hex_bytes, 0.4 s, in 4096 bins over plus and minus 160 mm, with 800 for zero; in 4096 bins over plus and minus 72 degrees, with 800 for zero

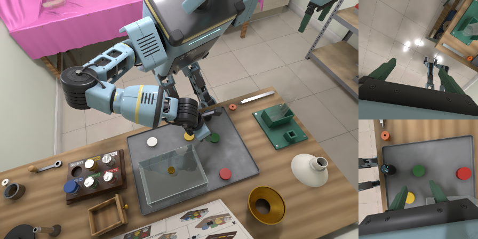R 49 669 352, 31 94 16, 44 1 -90, 56. L 500 488 735, 0 100 0, -83 0 -55, 110. Base. Camera 769, -6 85 53, 100 8 0

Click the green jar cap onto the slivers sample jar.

945834A468008008007D6800800800800800800000800800800
